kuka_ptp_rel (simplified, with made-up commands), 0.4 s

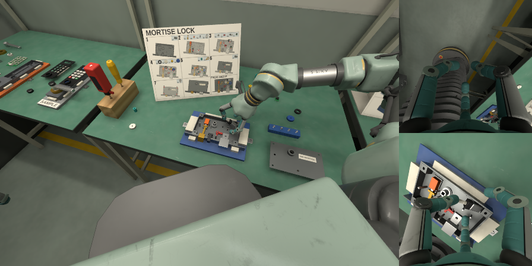R joints 97 64 -114 124 -121 63 -10, 443 -257 49, 25 26 -93, -51 -79 -35, 62, tips 0 -22 142, 42 23 145, -41 23 149. L joints 110 89 -95 129 -125 126 16, 301 427 170, 0 0 -100, 94 33 0, 41, tips 0 21 147, 18 -11 147, -37 -22 146. Torso joints 316. Base. Camera 93 -20 540, 54 -17 -82, -29 -96 0

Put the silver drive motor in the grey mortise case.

R: PTP_REL {A1 2.14, A2 -7.75, A3 -2.29, A4 -3.29, A5 0.24, A6 9.06, A7 -0.52}
R: GRIP(46.0)
R: SET_thumb({thumb_x 0.0, thumb_y 2.7, thumb_z 2.8})
L: PTP_REL {A1 0.03, A2 0.03, A3 0.03, A4 0.09, A5 0.00, A6 0.05, A7 0.03}
L: GRIP(40.5)
